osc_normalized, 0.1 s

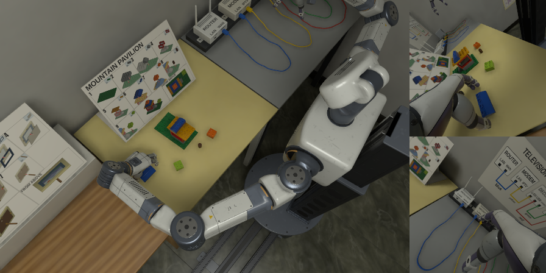R 401 -400 255, 0 0 -100, 100 0 0, 96, tips 15 -12 123, 21 106 124, 4 106 125, -13 107 122, -28 104 102. L 532 410 41, 0 0 -100, 12 99 0, 81, tips 15 1 124, 24 -95 125, 6 -95 125, -10 -40 66, -21 -39 59. Base. Camera 148 585 1252, 21 -32 -92, -83 -56 0

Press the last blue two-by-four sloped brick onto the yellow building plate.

[0.000, 0.000, 0.000, 0.000, 0.000, 0.000, -1.00, 0.000, 0.000, 0.000, 0.000, 0.000, 0.000, 0.000, 0.000, 0.000, 0.000, 0.000, 0.000, 0.000, 0.000, 0.000, 0.005, -0.002, -0.038, 0.000, 0.000, -0.007, -0.49, 0.000, -0.016, 0.000, 0.000, 0.016, 0.000, 0.000, 0.016, 0.000, 0.000, 0.000, 0.000, 0.000, 0.000, 0.000, 0.000, 0.000, 0.000]
